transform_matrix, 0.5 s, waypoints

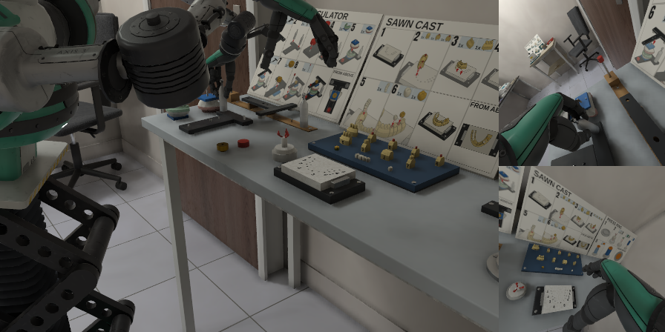R 551 7 240, 0 0 -100, 100 0 0, 96, tips 15 -12 123, 21 106 124, 4 106 125, -13 107 122, -28 104 102. L 416 467 70, -3 1 -100, 62 -79 -3, 14, tips 16 -33 124, 24 -62 125, 6 -61 125, -10 -43 56, -22 -42 51. Base. Camera 400 -904 428, 5 92 -39, 100 -8 -5
right matrix: 0.000 1.000 -0.001 0.551 1.000 0.000 0.000 0.007 0.000 -0.001 -1.000 0.240; gripper: 0.096; thumb: 0.015 -0.012 0.123; index: 0.021 0.106 0.124; middle: 0.004 0.106 0.125; ring: -0.013 0.107 0.122; little: -0.028 0.104 0.102
left matrix: 0.788 0.615 -0.026 0.416 0.616 -0.788 0.014 0.467 -0.012 -0.027 -1.000 0.070; gripper: 0.014; thumb: 0.016 -0.033 0.124; index: 0.024 -0.062 0.125; middle: 0.006 -0.061 0.125; ring: -0.010 -0.043 0.056; little: -0.022 -0.042 0.051
base: 0.000 0.000 0.000

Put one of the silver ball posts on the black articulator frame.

right matrix: 0.000 1.000 0.000 0.550 1.000 0.000 0.000 0.007 0.000 0.000 -1.000 0.240
left matrix: 0.975 -0.221 0.005 0.415 -0.221 -0.975 0.022 0.465 0.000 -0.023 -1.000 0.069; gripper: 0.000; thumb: 0.016 -0.044 0.121; index: 0.022 -0.054 0.122; middle: 0.006 -0.056 0.123; little: -0.021 -0.041 0.051
